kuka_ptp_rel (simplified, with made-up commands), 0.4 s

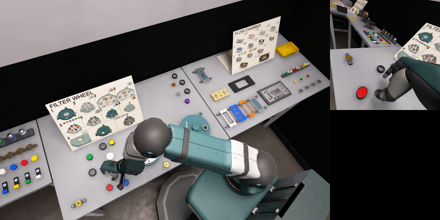R joints -41 65 111 -38 28, 434 359 916, -9 30 -95, 95 31 1, 24, tips 15 20 124, 15 73 125, 7 43 74. Torso joints 870. Base. Camera 178 338 1943, 31 -37 -88, -65 -75 9

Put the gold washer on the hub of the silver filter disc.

PTP_REL {A1 -6.28, A2 5.61, A3 -12.36, A4 3.31, A5 10.96}
GRIP(23.4)
